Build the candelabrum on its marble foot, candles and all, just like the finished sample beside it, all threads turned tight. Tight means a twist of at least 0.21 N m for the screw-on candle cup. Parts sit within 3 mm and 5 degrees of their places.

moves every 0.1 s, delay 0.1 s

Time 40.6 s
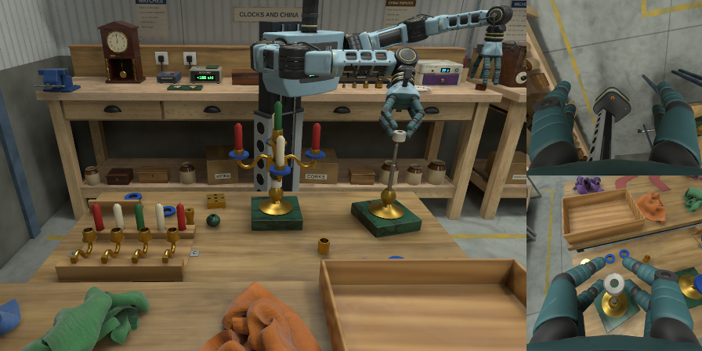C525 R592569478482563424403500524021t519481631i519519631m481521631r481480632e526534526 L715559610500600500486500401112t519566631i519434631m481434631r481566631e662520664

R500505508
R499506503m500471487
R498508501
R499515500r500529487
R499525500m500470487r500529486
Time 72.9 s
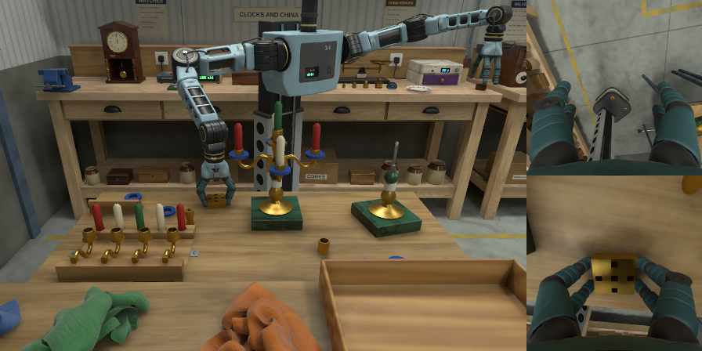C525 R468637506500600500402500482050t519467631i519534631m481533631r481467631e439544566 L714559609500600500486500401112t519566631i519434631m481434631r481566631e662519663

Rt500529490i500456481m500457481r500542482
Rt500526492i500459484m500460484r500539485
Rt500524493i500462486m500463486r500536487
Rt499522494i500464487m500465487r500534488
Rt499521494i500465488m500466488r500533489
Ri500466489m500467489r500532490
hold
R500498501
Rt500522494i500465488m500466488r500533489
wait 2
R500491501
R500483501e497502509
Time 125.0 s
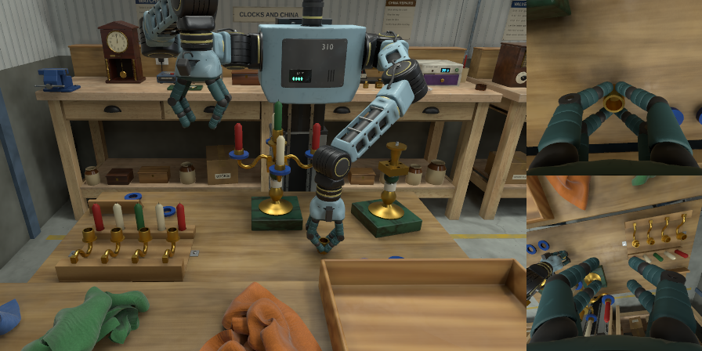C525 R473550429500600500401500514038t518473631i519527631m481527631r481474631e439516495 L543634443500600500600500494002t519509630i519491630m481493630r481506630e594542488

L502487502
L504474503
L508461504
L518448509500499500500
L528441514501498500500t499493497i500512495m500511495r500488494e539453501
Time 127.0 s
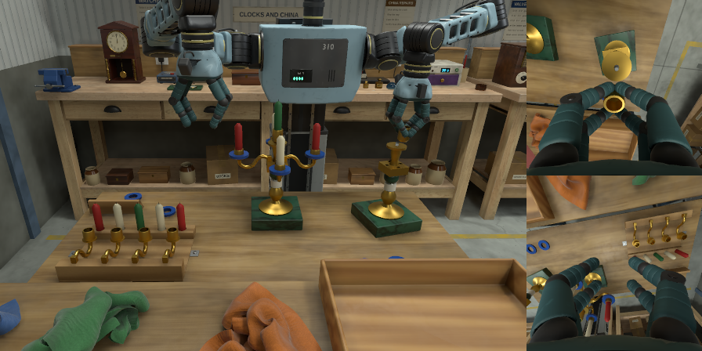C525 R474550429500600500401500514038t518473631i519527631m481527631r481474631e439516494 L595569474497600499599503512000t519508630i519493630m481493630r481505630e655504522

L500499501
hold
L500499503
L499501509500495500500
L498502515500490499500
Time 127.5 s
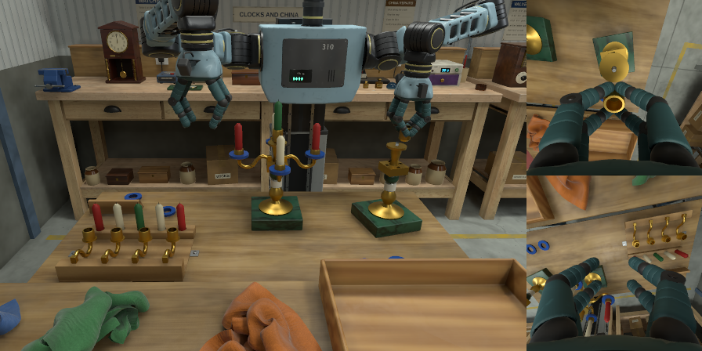C525 R473550429500600500401500514038t518473631i519527631m481527631r481474631e439516494 L595569475498600500599502512000t519508630i519493630m481493630r481505630e655504523

L497504520500487499500
L497504521500487499500
L498505516501491499500
L499505509501495500500
L500506503
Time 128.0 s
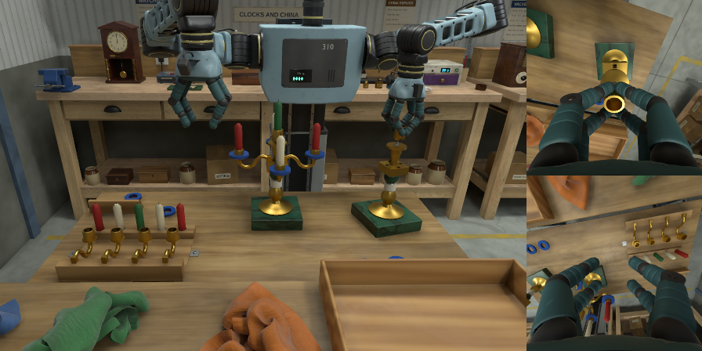C525 R473550429500600500401500514038t518473631i519527631m481527631r481474631e439516494 L594571482500600500596500527000t519508630i519493630m481493630r481505630e656504525

L500506501
L500506501
L500505501
hold
L500501501
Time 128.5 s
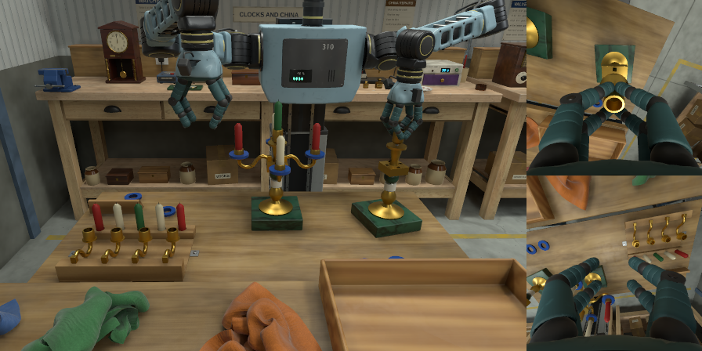C525 R473550429500600500401500514038t518473631i519527631m481527631r481474631e439516494 L594574482499600501596500529000t519508630i519493630m481493630r481505630e656505524

hold
hold
L500500501500514500500
L500500501500530500500
L500500501500547500500e500503498
L500500501500558500500
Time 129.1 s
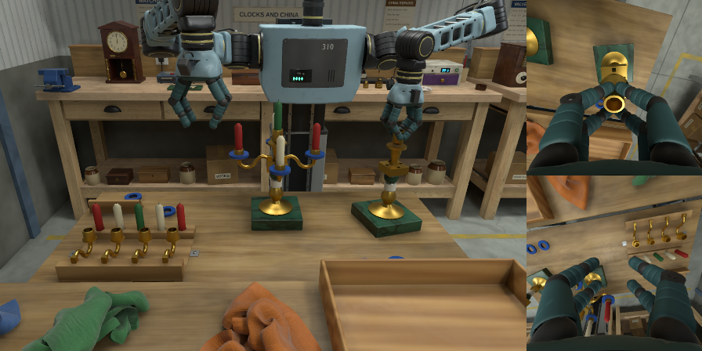C525 R473550429500600500401500514038t518473631i519527631m481527631r481474631e439516494 L594574482499600501599500515000t519508630i519493630m481493630r481505630e656505524

L500500501499565500500
L500500502499568500500e501505498
L501500502500569500500
L500500501500569500500
L501500501500569500500e500504498
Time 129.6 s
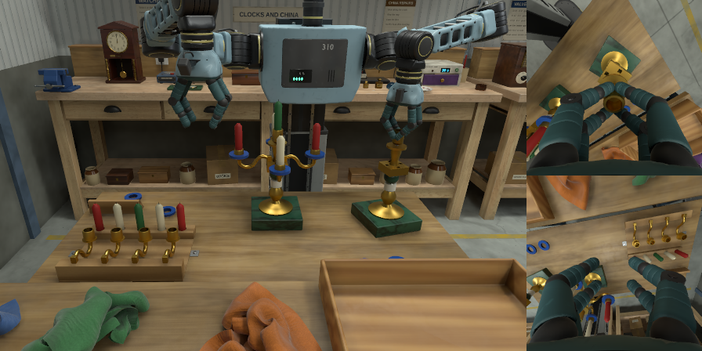C525 R473550429500600500401500514038t518473631i519527631m481527631r481474631e439516494 L594574482500600501569500428000t519508630i519493630m481493630r481505630e657507524

L501500502500568500500
L501500502500568500500
L501500501500569500500
L501500501499569500500e501504499
L501500501499569500500
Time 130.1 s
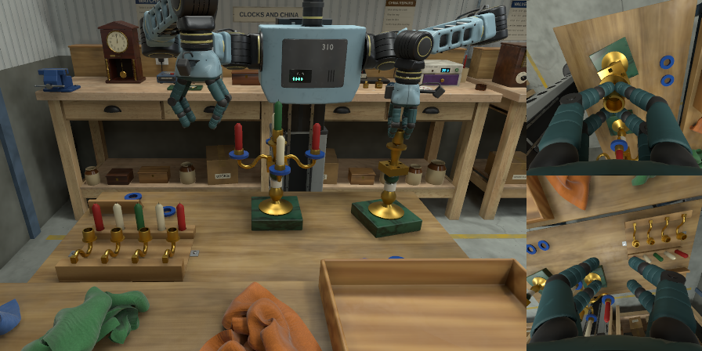C525 R473550429500600500401500514038t518473631i519527631m481527631r481474631e439517494 L594574482501600501473501404000t519508630i519493630m481493630r481505630e658510523

L501500501499568500500
L501500501500568500500
L501500501500569500500e501503500
L501500501500569500500
L501500501500569500500
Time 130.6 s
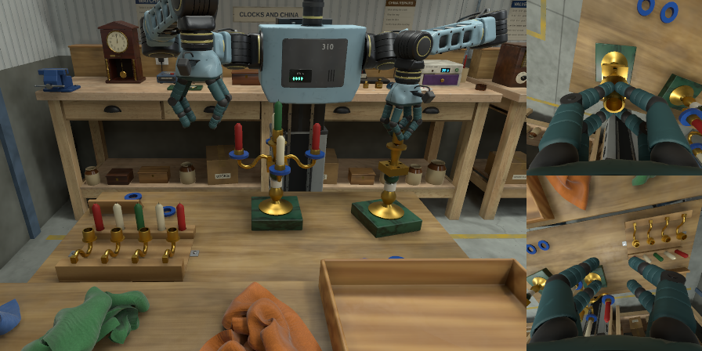C525 R473550429500600500401500514038t518473631i519527631m481527631r481474631e439516494 L594574482501600500403501475000t519508630i519493630m481493630r481505630e658512523

L501500501500568500500
L500500501500568500500e501504499
L500500501500569500500
L500500501500569500500
L500500501500569500500e500503499
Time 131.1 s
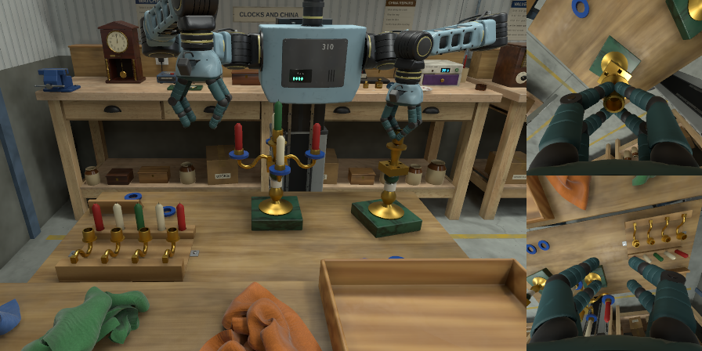C525 R473550429500600500401500514038t518473631i519527631m481527631r481474631e439516494 L594574482500600499429501571000t519508630i519493630m481493630r481505630e659514523

L500500501500568500500
L500500501500568500500
L500500501500569500500e500503499
L500501501500567500500t500492497
L500501501500559500500t500496498i500508496m500508496r500492495
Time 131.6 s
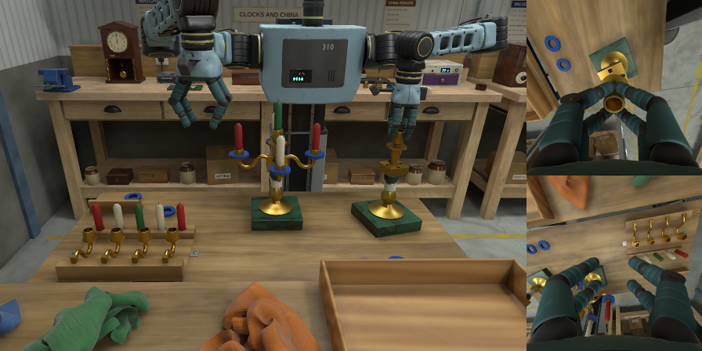C525 R473550429500600500401500514038t518473631i519527631m481527631r481474631e439517494 L594574482500600500526501597000t519508630i519493630m481493630r481505630e659516523

L500501501500548500500t500503500i500498499m500498499r500503499
L500500501500531500500t499508501i500492501m500491501r500510501
Lt499509501i500491501m500490501r500511501
Lt499508502i500491502m500489502r500511502
Lt500503501i500495501m500495501r500506501
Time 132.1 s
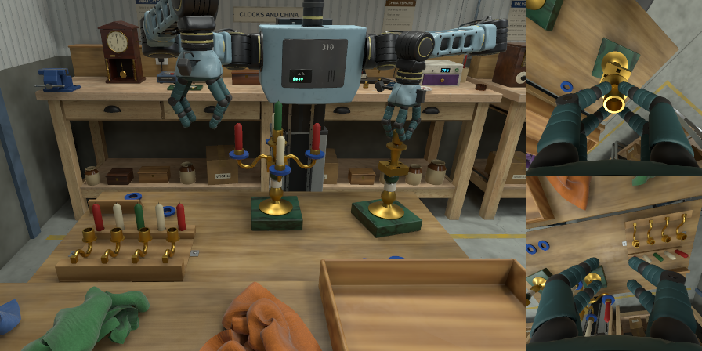C525 R473550429500600500401500514038t518473631i519527631m481527631r481474631e439517494 L594574482499600500579501561014t518515631i519486631m481486630r481514631e659517523

L500500501i500499500r500501500
L500500501500497500500m500501500
L500500501500486500500t500499500e498495499
L500500501500471500500
L500499501500454500500
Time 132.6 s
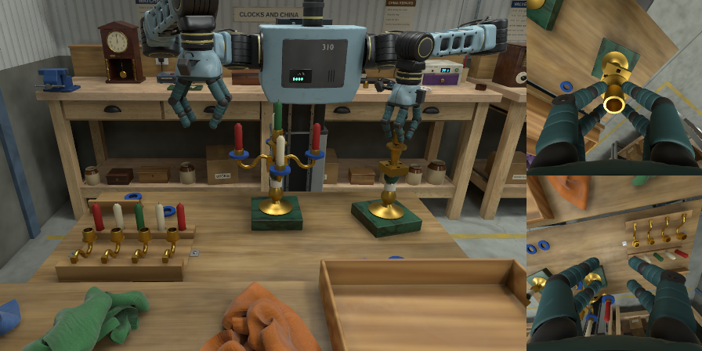C525 R473550429500600500401500514038t518473631i519527631m481527631r481474631e439517494 L594575482499600500576501565018t518517631i519483631m481483631r481517631e659517522

L500499501500442500500
L500500501500435500500e500497500
L500500501500432500500
L500500502500431500500
L500499502500431500500e500495501
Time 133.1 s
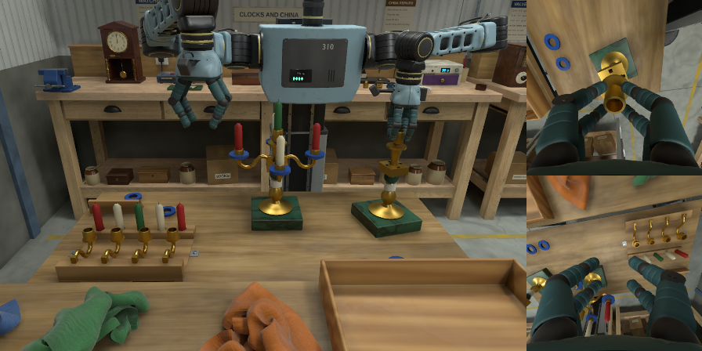C525 R473550429500600500401500514038t518473631i519527631m481527631r481474631e439516494 L594575482500600500492500600017t518516631i519483631m481483631r481517631e659515523

L500499501500431500500
L500499501500431500500
L500500501500431500500e499495500
L500500501499432500500
L500500501499432500500
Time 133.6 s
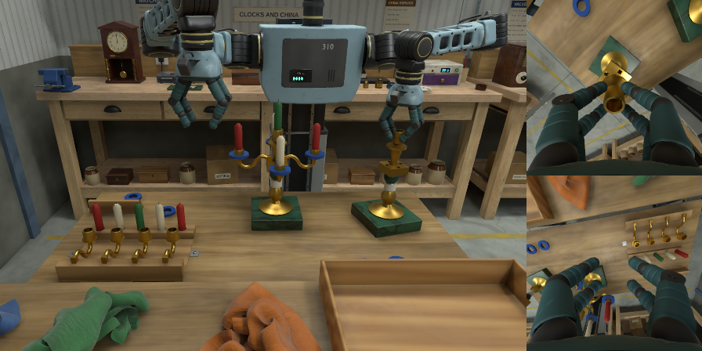C525 R473550429500600500401500514038t518473631i519527631m481527631r481474631e439516494 L594575482500600500415500552017t518516631i519483631m481483631r481517631e659513523

L500499501500432500500
L500499501500431500500e498494499
L500499501500431500500
L500500501500431500500
L500500502500431500500e498495500
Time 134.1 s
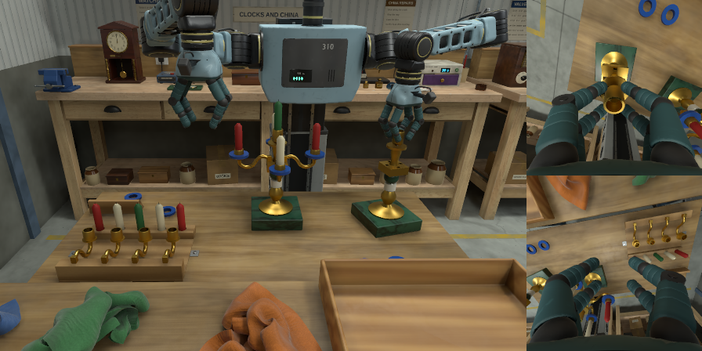C525 R473550429500600500401500514038t518473631i519527631m481527631r481474631e439516494 L594575482500600500412500453017t518516631i519483631m481483631r481517631e658511523

L501500502500431500500
L501499501500431500500
L500499501500432500500e497494499
L500500501500432500500
L500500501500432500500
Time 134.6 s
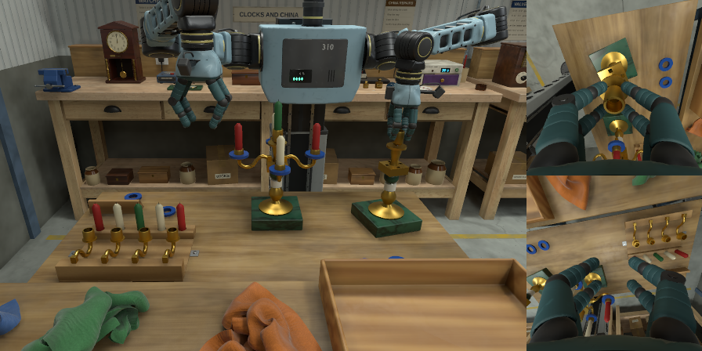C525 R473550429500600500401500514038t518473631i519527631m481527631r481474631e439517494 L594574482500600500497500400017t518516631i519483631m481483631r481517631e658510523

L500500501500431500500e497495499
L500499501500431500500
L500499501500431500500t500494500i500504500m500505500r500495500
L500499501500431500500e498493501
L500500501500433500500t500494500i500504500r500495500
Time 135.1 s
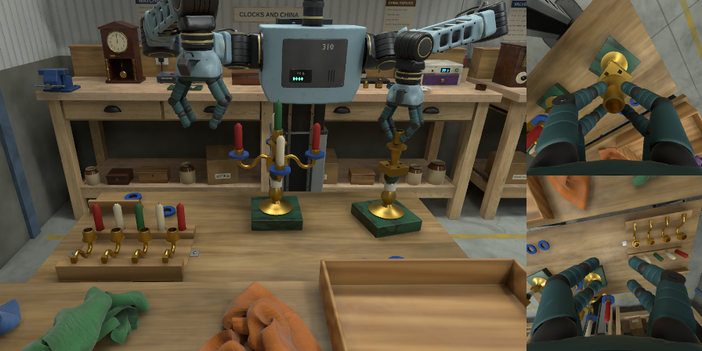C525 R473550429500600500401500514038t518473631i519527631m481527631r481474631e439517494 L594575482500600500590500456013t518514631i519485631m481485631r481515631e657507524

L500500501500441500500t500494500i500504500m500505500r500495500
L500500501500452501500t500499499i500504500m500505500r500495500
L500499501500470501500i500504500m500505500r500495500
Lt500501499i500504500m500499500r500495500
L500499501500496500500i500505500m500499500r500495500
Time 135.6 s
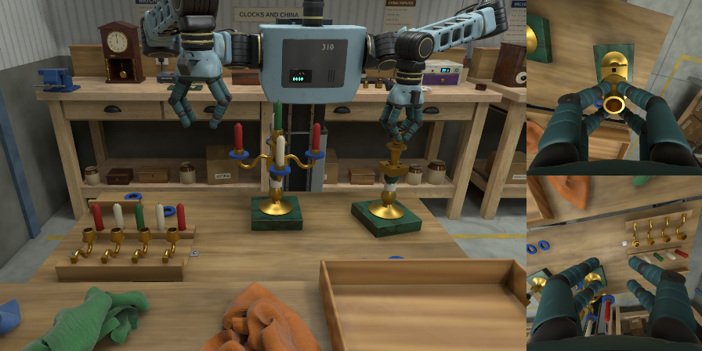C525 R473550429500600500401500514038t518473631i519527631m481527631r481474631e439517494 L594575482499600500596501527005t518511631i519490631m481490631r481509631e657506524

Li500505500
Lt500498499i500503498m500504498r500496498
L500500501500502500500t500494498i500509496m500510496r500490495
L500500501500514500500t500491496i500514492m500516493r500484492e499498499
L500500501500529500500t500490496i500516492m500516493r500483491
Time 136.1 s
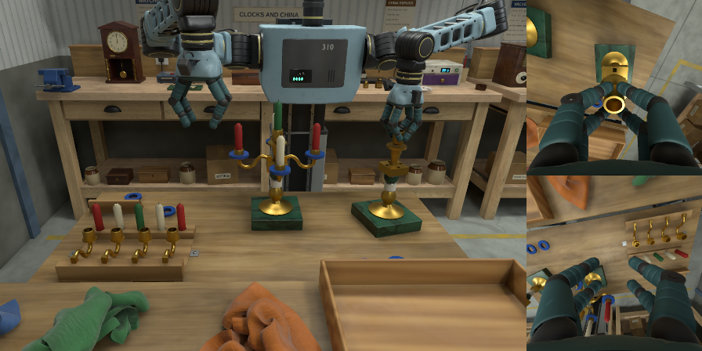C525 R473550429500600500401500514038t518473631i519527631m481527631r481474631e439517494 L594575482499600501597500526001t519509630i519492631m481492630r481506631e656506524

L500500501500546500500t500491496i500516492m500516493
L500499502500558500500m500515493
L500499502500566500500e500505497
L500499502500568500500
L501499501500569500500
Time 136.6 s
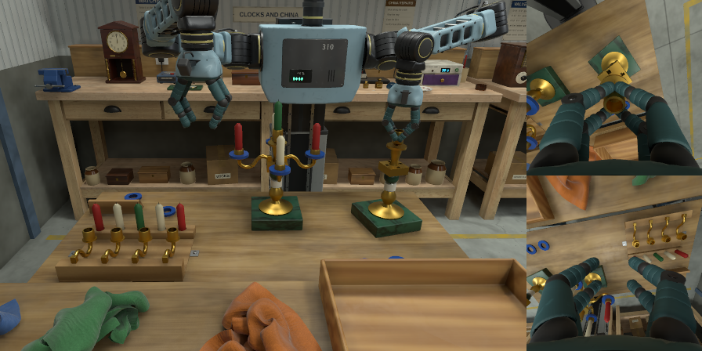C525 R473550429500600500401500514038t518473631i519527631m481527631r481474631e439516494 L594575482500600501589501454000t519507630i519493630m481493630r481506631e657507524

L501499501499569500500e500504498
L501499501499569500500
L501499501499569500500
L501499501500569500500
L501499501500569500500r500484492e500503499
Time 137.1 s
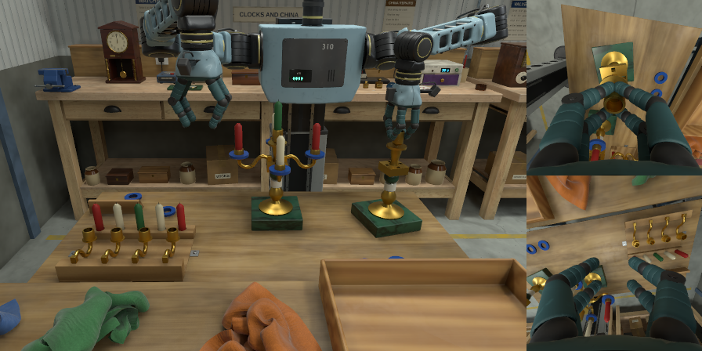C525 R473550429500600500401500514038t518473631i519527631m481527631r481474631e439516495 L594575482500600500504500400000t519507629i519494630m481493630r481506631e658509523

L501499501500569500500
L500499501500569500500
L500499501500569500500
L500499501499568500500e500503499
L500499501499568500500
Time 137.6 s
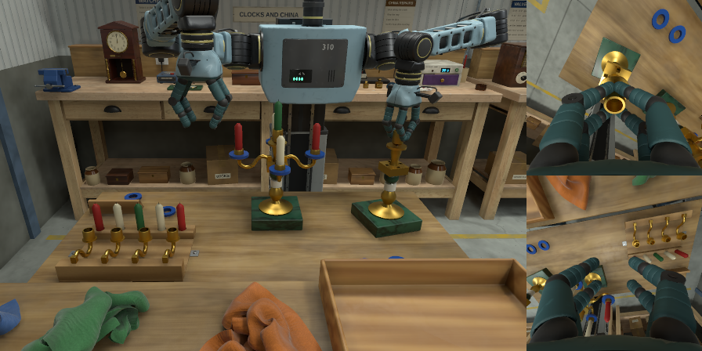C525 R474550429500600500401500514038t518473631i519527631m481527631r481474631e439517494 L594575482501600500411501455000t519507629i519494630m481494630r481506631e658512523

L500499501499569500500
L500499501500569500500
L500499501500569500500e500503499
L500499501500569500500
L500499501500569500500
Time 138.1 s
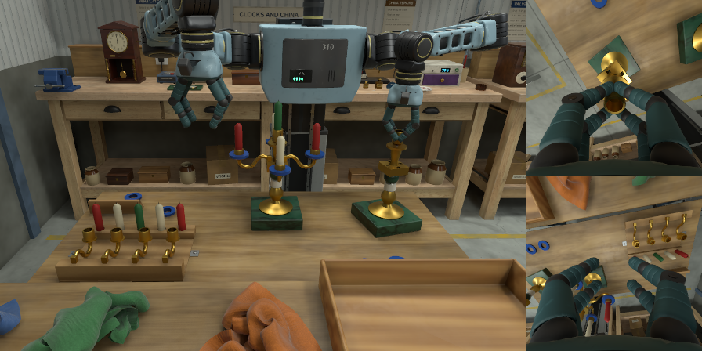C525 R474550429500600500401500514038t518473631i519527631m481527631r481474631e439516494 L594575482500600499416500555000t519507629i519494630m481494630r481506631e659514523

L500499501500569500500e500503499
L500499501500569500500
L500499501500569500500
L500500501500569500500e501504499
L500499501500568500500
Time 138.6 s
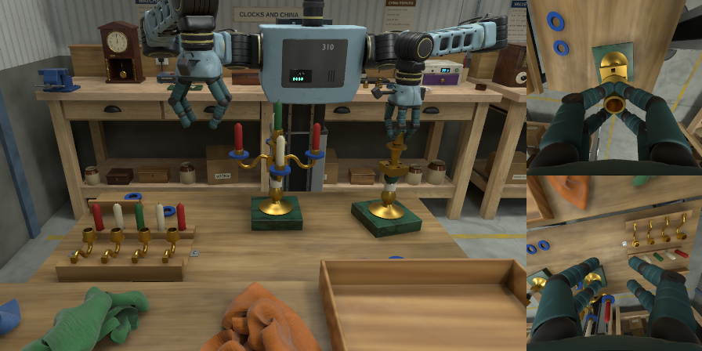C525 R473550429500600500401500514038t518473631i519527631m481527631r481474631e439517495 L594575482500600500506500600000t519507629i519494630m481494630r481506631e659515523

L500499502500567500500
L500499502500559500500t499497498i500509495m500509495r500490494e500501499
L500499502500549500500t499504500i500498499m500498499r500502498
L500499502500530500500t499509502i500491501m500491501r500510500
L501499502500515500500t499510502i500490501m500490501r500511500
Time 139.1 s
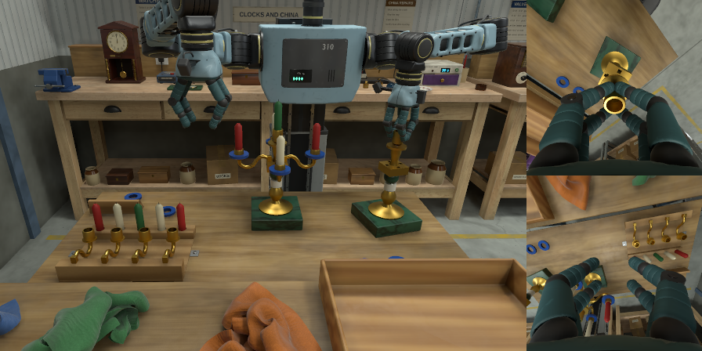C525 R473550429500600500401500514038t518473631i519527631m481527631r481474631e439516495 L594575482500600500575500566000t519508629i519492630m481492630r481507630e659516522

Lt499509502i500490501m500490501r500511501
L500500501t500504501m500495501r500506501
Lt500501500i500498500m500499500r500502500
L500500500500497500500t500499500i500501500r500499500
L500500501500486500500
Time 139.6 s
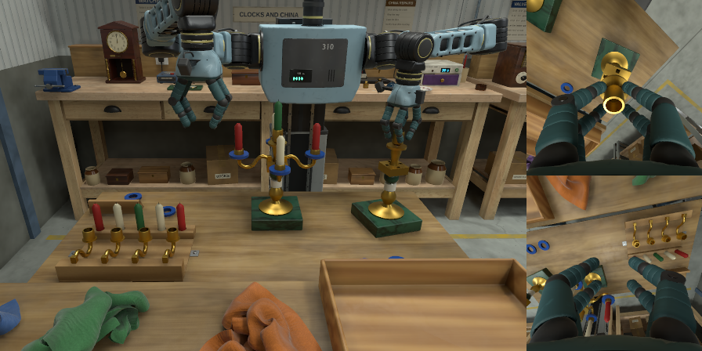C525 R473550429500600500401500514038t518473631i519527631m481527631r481474631e439516494 L594575482500600500579500561019t518518631i519482631m481483631r481518631e659516522

L500499501500471500500
L500499502500454500500e499497500
L500499501500441500500
L500500501500434500500
L500500501500432500500e499496500
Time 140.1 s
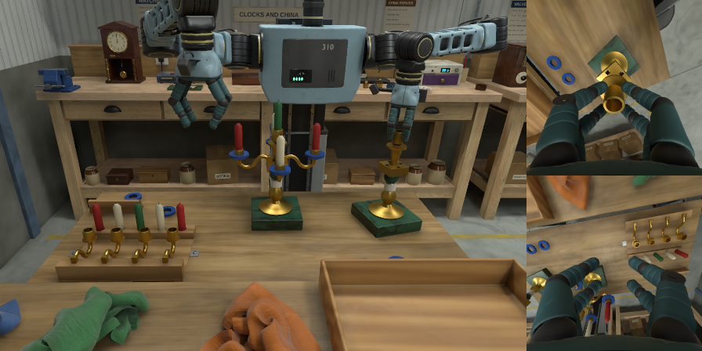C525 R473550429500600500401500514038t518473631i519527631m481527631r481474631e439517494 L594575482500600500533500594017t518517631i519484631m481483631r481517631e659516522

L500500501500432500500
L500499501499432500500
L500499502499431500500e499495500
L500500502500431500500
L500500501500431500500
